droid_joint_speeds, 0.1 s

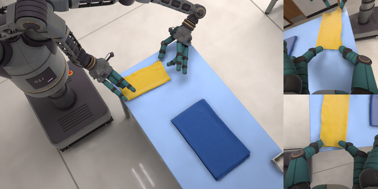R joints -59 75 -1 121 23 -36 29, 374 390 845, 36 43 -83, 92 -1 40, 64, tips 0 -47 232, 37 164 207, 0 45 235, -37 164 207. L joints 85 86 69 33 140 -103 114, 405 720 839, 21 -80 -56, -94 0 -35, 65, tips 0 48 232, 37 -164 206, 0 -45 235, -37 -159 211. Torso joints 213. Camera 1093 176 2396, -34 17 -93, 54 84 -5

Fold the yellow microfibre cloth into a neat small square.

[0.37, -0.33, 0.12, -0.02, -0.26, 0.55, -0.03, 0.68, 0.000, 0.000, 0.000, 0.000, 0.000, 0.000, 0.000, 0.000, 0.000, 0.000, 0.000, 0.000, 0.24, -0.29, 0.09, 0.69, -0.17, 0.38, 0.48, 0.68, 0.000, 0.000, 0.000, 0.000, 0.000, 0.000, 0.000, 0.000, 0.000, 0.000, 0.000, 0.000, 0.004]
